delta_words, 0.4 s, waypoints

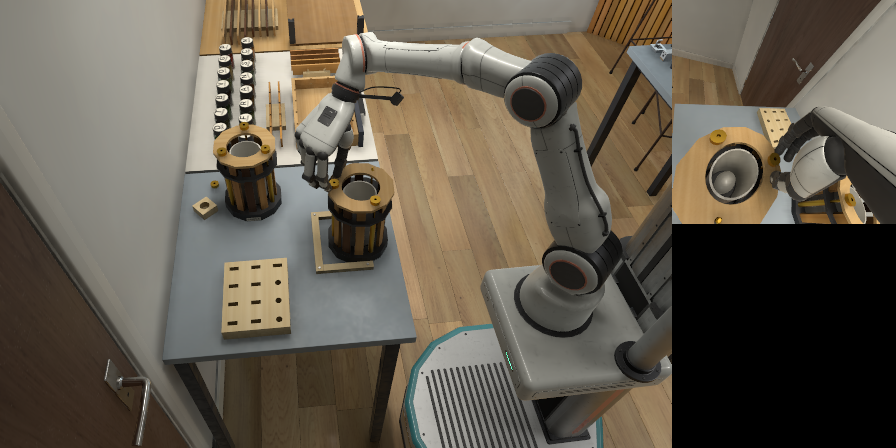R -11 894 885, 1 100 0, -64 0 -77, 28, tips 21 42 177, 34 92 179, 9 90 178, -14 57 94, -30 56 84. Base. Camera 1950, 0 77 64, 100 0 0

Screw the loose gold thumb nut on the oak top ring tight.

R right 12 up 1 near 10 ccw 1 tipleft 1 close 1t500500500i500499499m500500501r500500500l500500500
